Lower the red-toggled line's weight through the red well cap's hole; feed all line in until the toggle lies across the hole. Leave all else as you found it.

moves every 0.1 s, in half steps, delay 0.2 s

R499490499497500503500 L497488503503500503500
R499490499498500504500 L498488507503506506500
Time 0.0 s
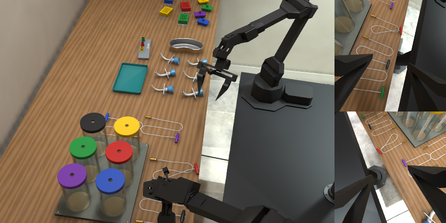C545 R541754531472583453409492541066 L510761433516582555598491485066

R500488500500498506500 L499488514502514511500
R500488500501496507500 L503492524502534523500
R503484500502494511500 L509500536500558533500
R503482500506490516500 L513508543498580542500
R503478500509488522500 L518514549498598548500
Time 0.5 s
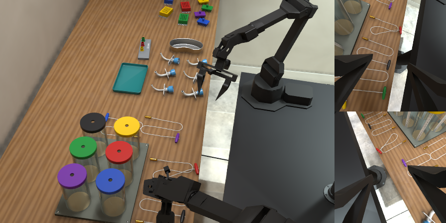C545 R541754531472584453409492540066 L511761434516582555598493482066

R503478500512484525500 L521518552498608551500
R501480499515480527500 L522520553499612552500
R500482500517476530500 L523520555498614551500
R500484500521474532500 L525518556500616550500
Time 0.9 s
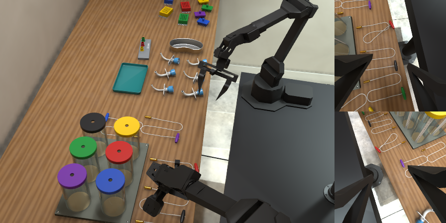C545 R541753531469584456408484535066 L513763440519587545576516437066

R501484501524472535500 L526518558500618547500
R500484500526470536500 L526518558498620545500
R500484500526468536500 L525520556498618542500
R500484500526468536500 L525520553498620542500
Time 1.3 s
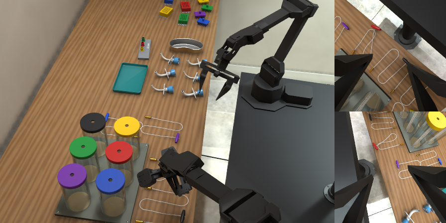C545 R541753531463584460407470522066 L516767447519592533527528408066

R500484500526468536500 L523518555497620541500
R501482501526468536500 L523516557497620538500
R501484501526466536500 L522514559494620535500
R500484500526466536500 L522514559493620534500
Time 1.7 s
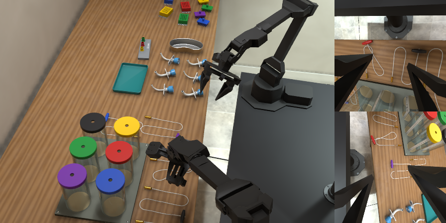C545 R540753532454583467413451499066 L520772455514597519452524416066

R500484500526466536500 L520514560490620534500
R500484500526466536500 L519514559490622534500
R501484499524466535500 L520516560488622531500
R500484497524468535500 L522516559485622531500
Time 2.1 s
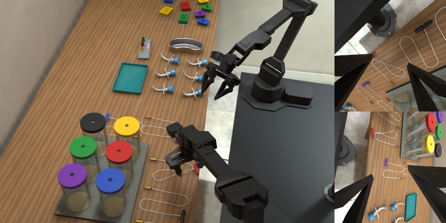C545 R540753532446579471424440477066 L523776463505600508407508463066

R500484497523468533500 L523516560482620530500
R500484497523470531500 L525516559481620529500
R500484497520472528500 L525516559478620529500
R500482497517476525500 L528518559475618529500
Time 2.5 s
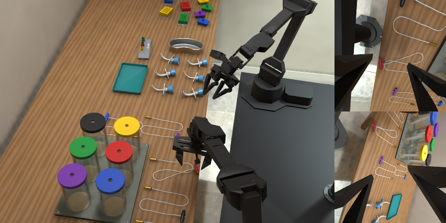C545 R540753532439574472440434456066 L526780471492600501405492529066

R501484499513480520500 L525516559474612527500
R501484499509484519500 L525514556472606526500
R501486499506486516500 L518510549477588522500
R501486499504490513500 L513504537481564518500
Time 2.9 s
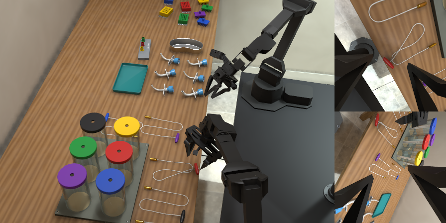C545 R539752532434570472454433441066 L530784479477597497444489582066

L507496529490540512500
hold
hold
hold
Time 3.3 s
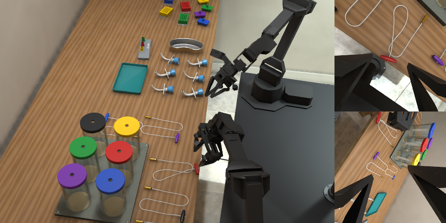C545 R539752532432568472460434436066 L533787485466594496482497598066

L500488506
L500498503501504501500
L501514501499506501500
L501540501496510501500
L501564504493514501500
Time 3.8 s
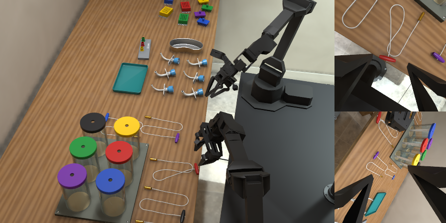C545 R539752532432568472461434436066 L533787486465594497485498599066

L500570506493514501500
L500566506496512501500
L498552504
L498538504
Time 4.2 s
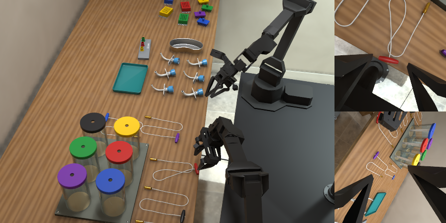C545 R539752532432568472461434436066 L532795486465593495491502600066

L498522504
hold
hold
hold
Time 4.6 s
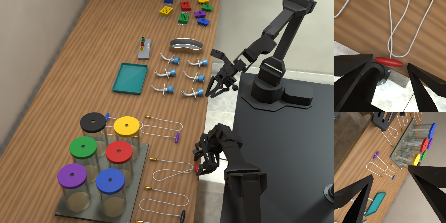C545 R539752532432568472461434436066 L532803486465593495494503600066

L500496503
L501498504
L501500504
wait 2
R501486499498498504478 L501498504503502500477
hold
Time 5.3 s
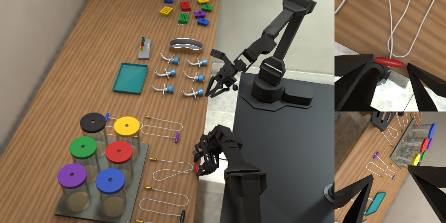C545 R539752532432568472461434436066 L532804486464593495494503600066

hold
L501498501500500500500
L501480504504498499500
L498446513511496498500
L494408517520492495490
L489368518530486488500
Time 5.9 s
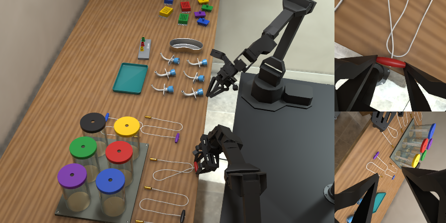C545 R539752532432568472461434436044 L532804486464593496494502600049

L479326519543476485500
L467304517556462478500
L457300515565454473500
L454302515570448470500
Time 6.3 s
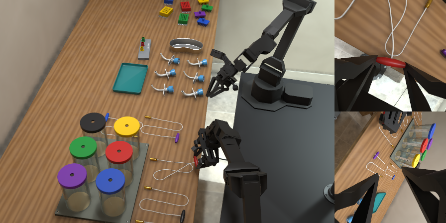C545 R539752532432568472461434436044 L531794487470595502486493599049

R499488496498496504500 L456302514572448469500
R495494491501494504500 L457302513572448469500
R484502482508492506500 L457302510572452469500
R473514474515488508500 L457300510572454472500
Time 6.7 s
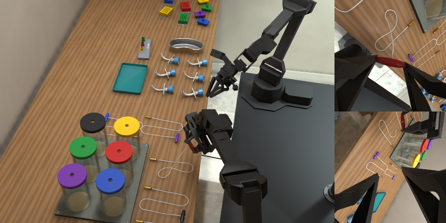C545 R539752532432568472461434436044 L526775489481596522461472588049

R460524460525480509500 L459296508570456473500
R451530450531474512500 L462294506570458473500
R445538444535468514500 L460290501570460470500
R441544440539464516500 L455284498572460469500
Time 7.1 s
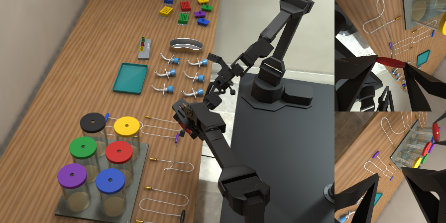C545 R536756529432569474467440427044 L519750491488586550432456559049

R439546437539462516500 L451278497573460467500
R436548437540460517500 L449276498575462469500
R434548435538460517500 L449282498573464467500
R432548432536458518500 L451294497572468466500
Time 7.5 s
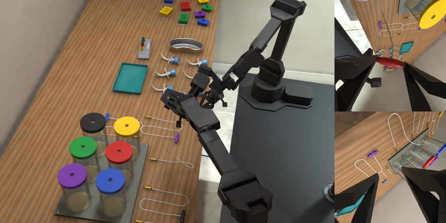C545 R528764522432569477485456412044 L512728493489569571414457528049

R429548432535458517500 L450310500569470466500
R429548432533458518500 L449324504566474466500
R432548432530460518500 L449328504565476467500
R435546432528460518500 L449326501565480467500
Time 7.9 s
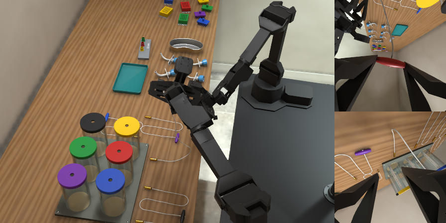C545 R519773512432569476508475404044 L504706495486546588404472500049

R440540438525464515500 L452342501558484468500
R447534446521468514500 L463360499546488476500
R456524459517474512500 L477384496533492486500
R466514469510482510500 L494408500521496494500
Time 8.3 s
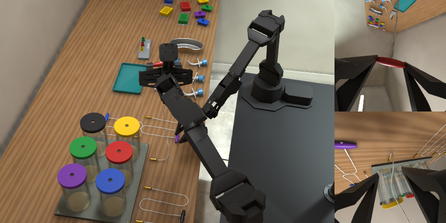C545 R510782503432568473529492405044 L497683496483521596402492484049

R474504478505488509500 L503434500
R481494485 L504456499
hold
hold
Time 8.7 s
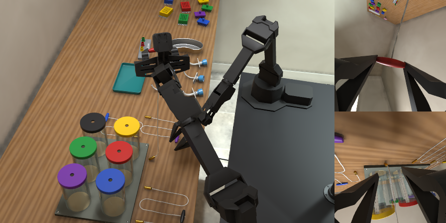C545 R506787499432568472538500408044 L495672497481512597402499481049

hold
L507482496
hold
hold
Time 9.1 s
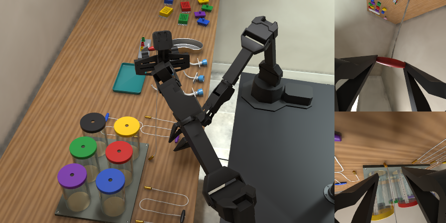C545 R506787499432567471539500408044 L495671497481511597402499481049

hold
R479486489497500506486
R468490486495500510500
R448498482495502515500
R430506480494502520500
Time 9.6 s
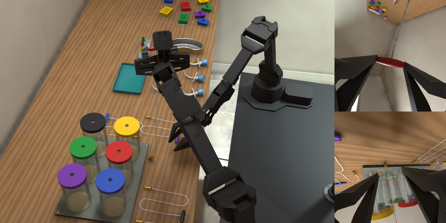C545 R506787499432567471539500408033 L495671497481512597402499481049

R416510480494502522500
R410512482493502525500
R420508484494500522500
R434504485495500518500
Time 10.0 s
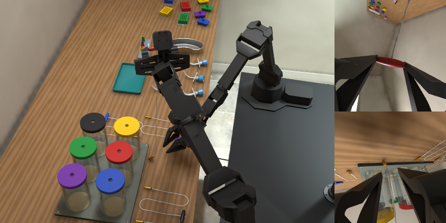C545 R498789496427562470538500407030 L495671497481512597402499481049

R454496488
hold
hold
R486480497
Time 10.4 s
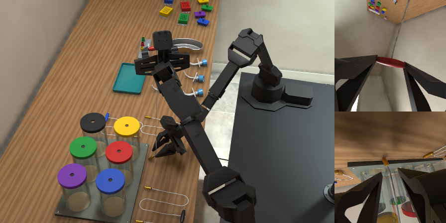C545 R489793494423555469538501407030 L495671497481511597402499481049

R489480497497500506470
hold
R489480497
R489480500497502506500
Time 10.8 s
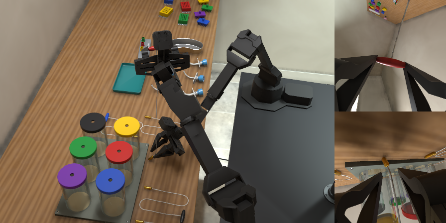C545 R488793494422555469538501408025 L495671497481511597402499481049

R487476498
R486452494495502510500
R485422490495502513500 L507478493
R482386487494504517500 L514458476506500503500
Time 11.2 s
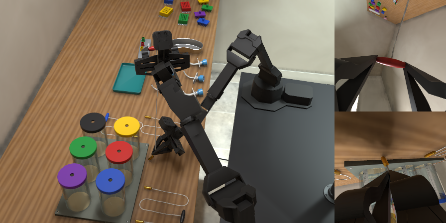C545 R488793494422554469538501408000 L495671497481511597402499481049

R482346484494506520500 L517434457510500505500
R484310482492510521500 L518418431514498506500
R488296487492510518500 L518400402517494506500
R488292492492510512500 L516380373521492508500
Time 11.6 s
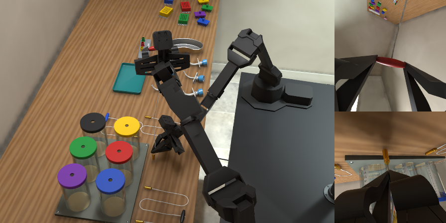C545 R487789494421553471537504407000 L495671497481512597402499481049

R485296498 L514374356522488506500
R482302495487504504500 L511378350524488508500
R478314485486500499500 L511384350524486508500
R459338467483496499500 L510390352525484509500
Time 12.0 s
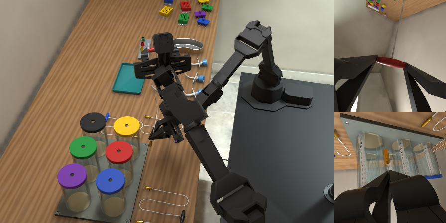C545 R485771494417551475534509406000 L495665488479509597402499479049

R435362448483494502500 L510394355526482511500
R415394432483496508500 L510394355526482511500
R400442424485498511500 L510394357528482512500
R395472425487502515500 L509400366525482512500
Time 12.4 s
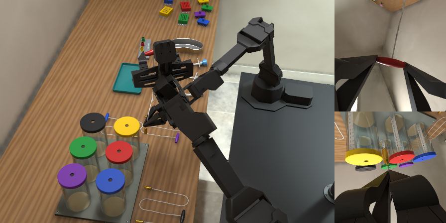C545 R482751491419552473535507407000 L493654469472501596404500472049

R401482431488502519500 L510408379524482514500
R418484447489502518500 L512422401519484512500
R442482464491502517500 L514436424515488510500
R465476480 L518452445
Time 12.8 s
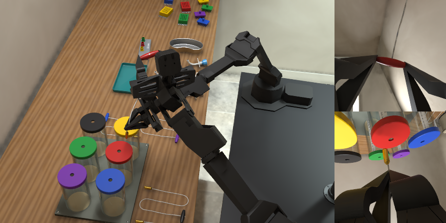C545 R465743477416545469536502407000 L491643450463489592407499462049

hold
hold
hold
hold
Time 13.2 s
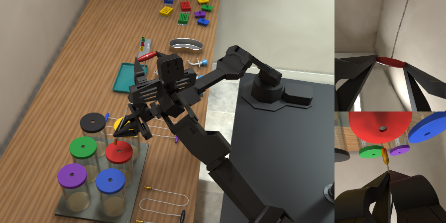C545 R458745472414540468536502407000 L491639443459484590409499458049

hold
hold
hold
hold
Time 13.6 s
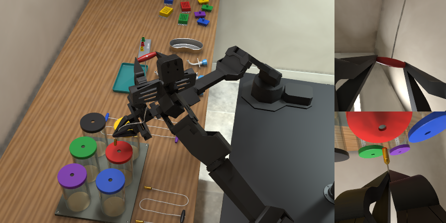C545 R458744472414540468536501407000 L491639443459484590409499458049

hold
hold
hold
hold
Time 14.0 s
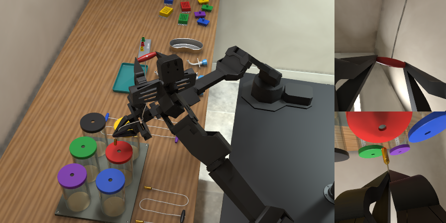C545 R458744472414540468536501407000 L491639443459484590409499458049

hold
hold
hold
hold
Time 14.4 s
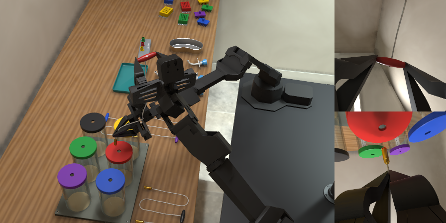C545 R458744472414540468536501407000 L491639443459484590409499458049

hold
R506454503495500507500
R513440502493500510500
R518442499
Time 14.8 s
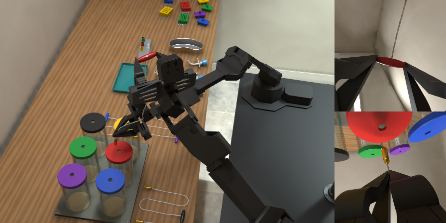C545 R458744472414540468536501407000 L491639443459484590409499458049

R523444498
R524438497
R520436498
R517432498
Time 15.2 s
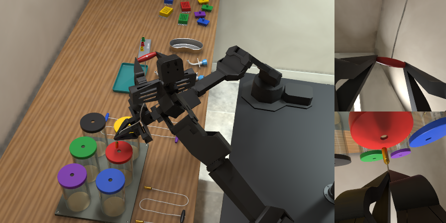C545 R459748472414541469535502406000 L491639443459484590409499458049

hold
hold
hold
hold
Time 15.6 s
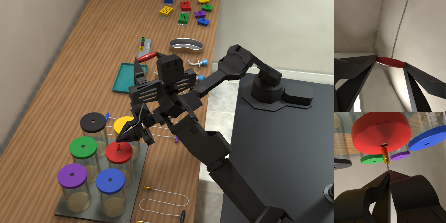C545 R461750472414540469535502406000 L491639443459484590409499458049

R508418500
hold
hold
hold
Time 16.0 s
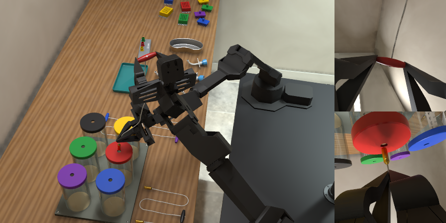C545 R461750472414540469535502406000 L491639443459484590409499458049

R507440499493498507500 L522472477
R504462496494498505500 L524476475
R502488496496498504500 L522486477
R499514496499498501500 L519496477
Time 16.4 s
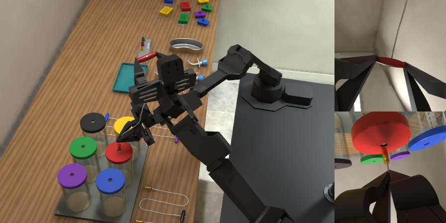C545 R461750472414540469535502406000 L491639443459484590409499458049

R499530496 L516504479
R499542496 L515508481506498503500
R500538497 L516500482
R500526497 L519492482
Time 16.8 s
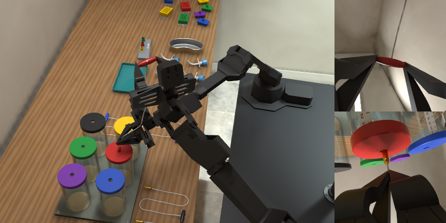C545 R461754471414540468535501407000 L490643443459484590409498458049

R500512497
hold
hold
hold
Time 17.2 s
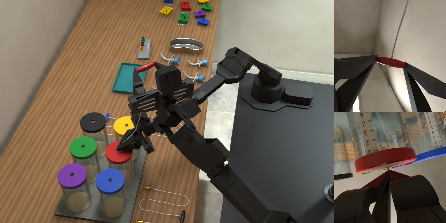C545 R461760471414541468535501406000 L490646443458485589410499457049

hold
hold
hold
R502486496499500501528
